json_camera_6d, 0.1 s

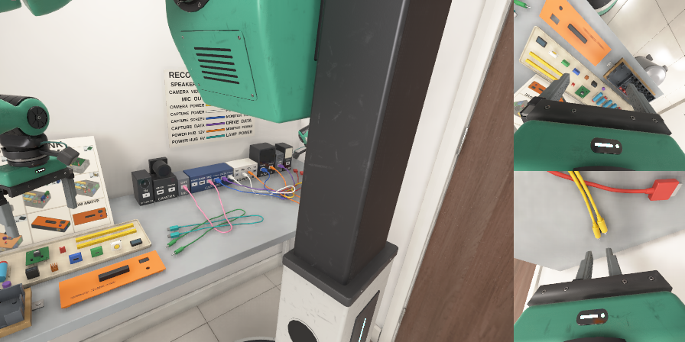R 316 1 1321, 44 77 46, -26 -38 89, 26. L -440 93 589, -6 92 39, -36 34 -87, 110. Base. Camera 548, 5 -92 -39
{"right": {"position": [0.316, 0.001, 1.321], "rotation": [-0.860, 0.509, -0.029, -0.256, -0.382, 0.888], "gripper": 0.026}, "left": {"position": [-0.440, 0.093, 0.589], "rotation": [0.930, 0.188, -0.317, -0.364, 0.341, -0.867], "gripper": 0.110}, "base": [0.000, 0.000, 0.000]}

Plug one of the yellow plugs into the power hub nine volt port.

{"right": {"position": [0.321, 0.024, 1.331], "rotation": [-0.854, 0.518, -0.049, -0.281, -0.380, 0.881], "gripper": 0.026}, "left": {"position": [-0.439, 0.092, 0.589], "rotation": [0.930, 0.188, -0.317, -0.364, 0.340, -0.867], "gripper": 0.110}, "base": [0.000, 0.000, 0.000]}
